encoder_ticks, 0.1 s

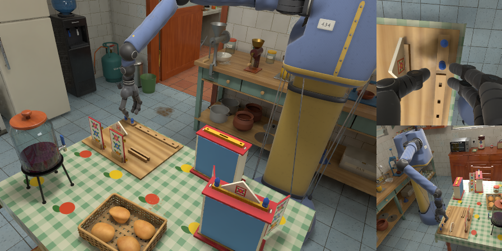R joints 90 82 -129 76 -51 8 -87, 511 -901 103, 1 0 -100, -99 10 -1, 33, tips 0 -29 177, 15 27 178, -15 27 178. Torso joints 901. Base. Camera 1488 9 880, -74 -40 -55, -50 86 6
3067,2981,585,2914,1465,2140,1058,33,0,-29,177,15,27,178,-15,27,178,901,0,0,2048

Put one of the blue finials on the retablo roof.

3011,2971,620,2902,1485,2139,1062,33,0,-29,177,15,27,178,-15,27,178,900,0,0,2048
